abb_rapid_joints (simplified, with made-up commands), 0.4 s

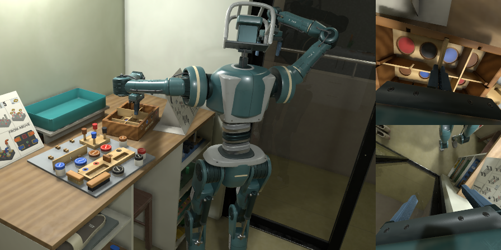R joints -7 132 43 106 -39 102 -139, 319 -267 472, 0 0 -100, 0 100 0, 110. L joints 73 68 -83 92 -97 81 -97, 457 412 93, 0 1 -100, -86 51 0, 4. Torso joints 491. Base. Camera -1299 623 869, 87 -26 -43, -25 -97 7
T_ROB_R: MoveAbsJ [-7.1,132.3,42.9,105.8,-39.4,102.1,-138.9], v10, fine, tool0;
T_ROB_R: g_MoveTo 110.0;
T_ROB_L: MoveAbsJ [73.2,68.4,-83.5,91.6,-96.7,81.3,-97.1], v10, fine, tool0;
T_ROB_L: g_MoveTo 3.8;
Set_torso [490.8];
Set_base [0.0,0.0,0.0];

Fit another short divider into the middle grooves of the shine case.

T_ROB_R: MoveAbsJ [-7.1,132.3,42.9,105.9,-39.5,102.1,-138.9], v10, fine, tool0;
T_ROB_L: MoveAbsJ [69.6,66.9,-84.6,89.5,-98.1,76.8,-97.4], v100, fine, tool0;
T_ROB_L: g_MoveTo 0.0;
